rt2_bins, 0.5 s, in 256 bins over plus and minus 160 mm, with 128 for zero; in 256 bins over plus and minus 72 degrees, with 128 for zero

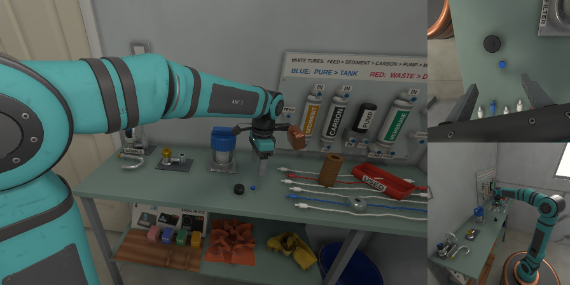R 454 -421 114, 1 -2 -100, 100 5 1, 72. Camera -101 -229 501, 88 -6 -47, -5 -100 3

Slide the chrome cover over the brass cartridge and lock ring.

0 102 34 123 128 128 161 88
